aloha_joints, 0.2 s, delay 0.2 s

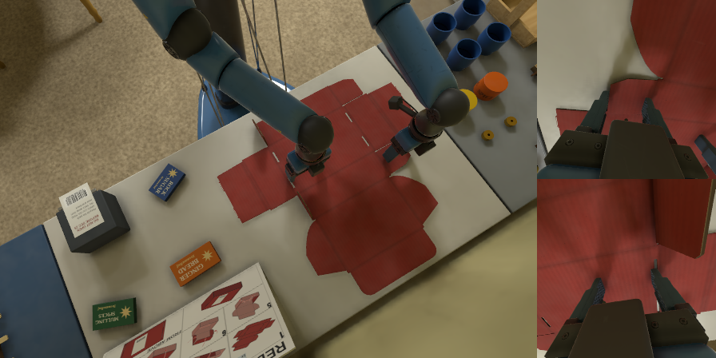R joints -21 16 69 0 -85 24, 496 -55 15, 0 0 -100, -5 -100 0, 80. L joints -2 29 50 4 -79 -1, 590 179 23, 0 -7 -100, -4 -100 7, 57. Torso joints 776. Base. Camera 663 -248 804, -24 12 -96, 53 85 -3
[-0.043, 0.509, 0.869, 0.067, -1.382, -0.012, 0.61, -0.366, 0.274, 1.211, -0.001, -1.484, 0.415, 0.85, 0.776, 0.000, 0.000, 0.000]

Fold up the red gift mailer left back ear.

[-0.096, 0.483, 1.048, 0.082, -1.533, 0.048, 0.60, -0.367, 0.285, 1.156, -0.001, -1.444, 0.414, 0.85, 0.776, 0.000, 0.000, 0.000]
